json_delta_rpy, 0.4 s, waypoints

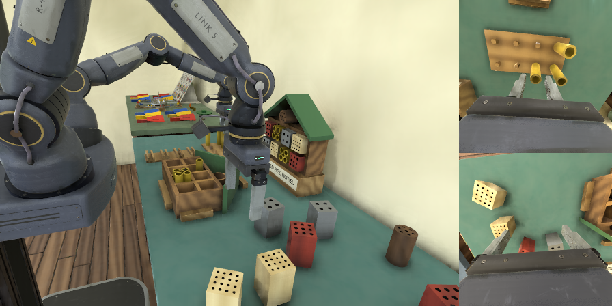R 423 -346 936, 0 0 -100, -1 100 0, 110. L 638 333 878, 0 0 -100, -1 100 0, 40. Base. Camera 223 -758 1201, 36 87 -35, 93 -36 4

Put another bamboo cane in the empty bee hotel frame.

{"right": {"position": {"x": -0.1, "y": -0.1, "z": 0.0}}, "left": {"position": {"x": 0.3, "y": 0.0, "z": -13.9}, "grip": 0.14}}
